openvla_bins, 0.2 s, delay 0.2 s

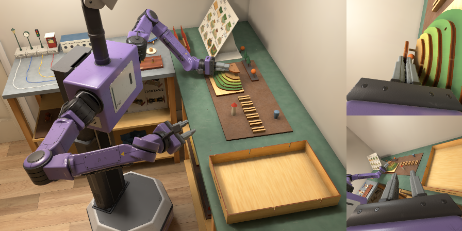R 49 44 1202, 65 -28 71, 62 74 -28, 30. L 297 -264 1932, 96 13 -26, 8 74 67, 7. Base. Camera 2053, -6 -74 -67

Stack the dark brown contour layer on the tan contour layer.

128 128 128 128 128 128 80 128 129 129 128 128 128 0 128 128 128
